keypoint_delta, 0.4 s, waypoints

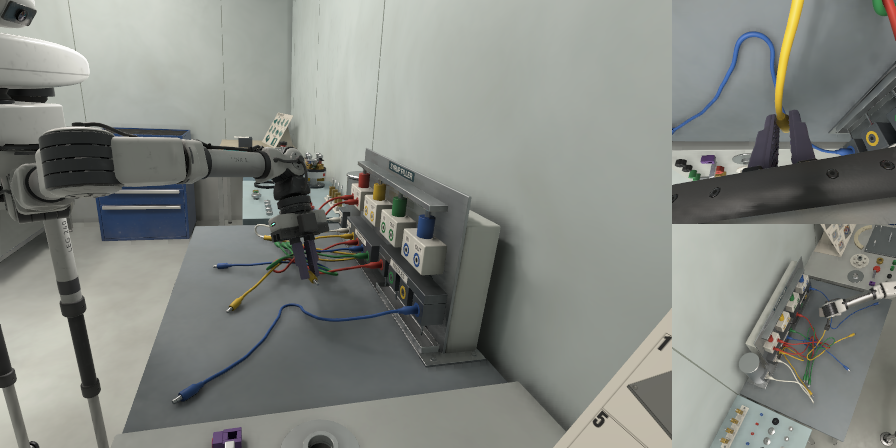R -35 340 702, 27 88 -40, 81 2 59, 13. Base. Camera 1240, 2 32 95, 100 -5 0

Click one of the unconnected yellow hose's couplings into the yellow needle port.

R523499467570490535535489532 B500500500
